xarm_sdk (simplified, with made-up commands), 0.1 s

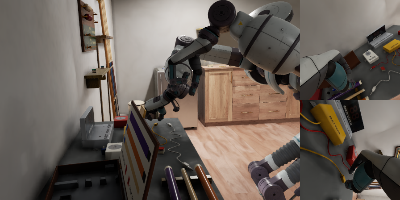R 738 51 46, 2 -62 -79, 99 -6 8, 13, tips 21 35 153, 23 81 155, 9 54 93. L 607 580 284, 0 0 -100, -99 -12 0, 13, tips 21 -35 153, 23 -81 155, 9 -54 93. Base. Camera 652 1478 441, 7 -98 -20, -100 -7 -4
right.set_servo_cartesian([737.7, 50.7, 46.4, 174.4, 37.6, 82.8])
right.set_gripper_position(92)
right.move_thumb(21.3, 34.6, 153.0)
right.move_index(22.9, 81.2, 155.1)
right.move_middle(8.9, 54.4, 92.6)
left.set_servo_cartesian([607.2, 580.4, 283.9, 179.8, 0.1, -83.3])
left.set_gripper_position(92)
left.move_thumb(21.5, -34.5, 153.5)
left.move_index(23.2, -81.5, 155.0)
left.move_middle(8.6, -54.2, 93.2)
base.move(0.0, 0.0, 0.0)

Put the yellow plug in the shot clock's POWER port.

right.set_servo_cartesian([736.2, 50.9, 29.4, 174.4, 37.7, 82.6])
right.set_gripper_position(96)
right.move_thumb(21.1, 33.7, 153.7)
right.move_index(22.3, 81.6, 155.0)
right.move_middle(8.6, 54.3, 92.0)
left.set_servo_cartesian([607.4, 580.5, 283.7, 179.8, 0.1, -83.3])
left.set_gripper_position(94)
left.move_thumb(21.7, -34.4, 153.8)
left.move_index(23.1, -82.0, 155.1)
left.move_middle(9.3, -54.4, 92.8)
base.move(0.0, 0.1, 0.0)
